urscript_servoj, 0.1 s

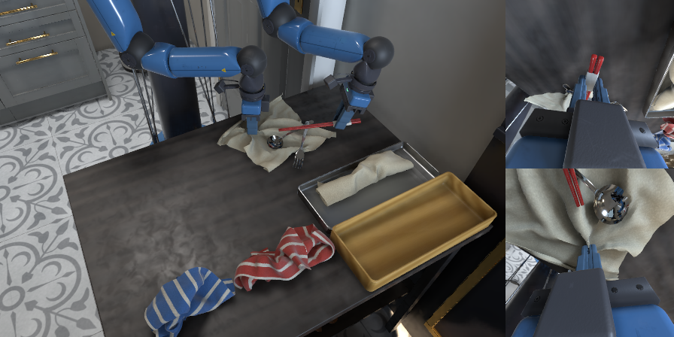R joints -45 11 91 0 -102 -14, 382 83 23, 0 0 -100, 85 -52 0, 2. L joints 17 17 87 12 -113 52, 495 299 51, -10 -22 -97, 91 -42 0, 16. Torso joints 650. Base. Camera 1104 -284 790, -58 30 -76, 46 89 -1
servoj([-0.7809, 0.1920, 1.5915, -0.0024, -1.7820, -0.2411]) # right
rq_move(250) # right
servoj([0.2954, 0.2923, 1.5197, 0.2014, -1.9707, 0.9014]) # left
rq_move(211) # left
set_torso([0.650])
set_base([0.000, 0.000, 0.0000])

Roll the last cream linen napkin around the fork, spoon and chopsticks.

servoj([-0.7941, 0.1759, 1.6118, 0.0014, -1.7826, -0.1843]) # right
rq_move(244) # right
rq_move(229) # left
set_base([0.000, 0.000, -0.0001])
